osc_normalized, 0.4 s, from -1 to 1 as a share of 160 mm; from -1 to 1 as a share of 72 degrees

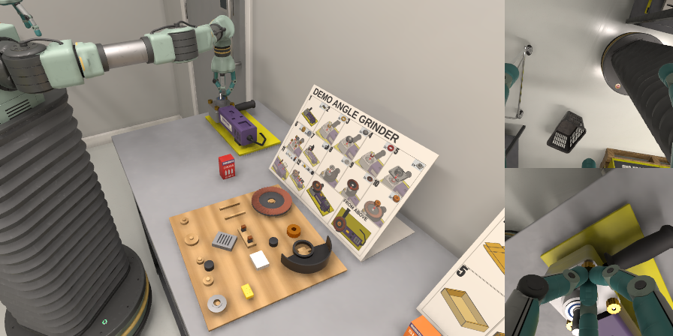R 595 -471 110, 0 -1 -100, -24 -97 1, 3, tips 0 -10 147, 8 5 146, -8 4 146. L 392 227 338, 0 0 -100, 0 -100 0, 142, tips 0 82 147, 71 -41 147, -71 -41 147. Base. Camera -518 -954 663, 75 25 -61, 31 -95 0

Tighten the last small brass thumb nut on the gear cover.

[0.003, -0.001, -0.024, 0.001, 0.002, 0.524, 0.96, 0.000, 0.000, 0.000, 0.000, 0.000, 0.000, 0.000, 0.000, 0.000, 0.000, 0.000, 0.000, 0.000, 0.000, 0.000, -1.00, 0.000, 0.000, 0.000, 0.000, 0.000, 0.000, 0.000, 0.000, 0.000, 0.000, 0.000, 0.000]
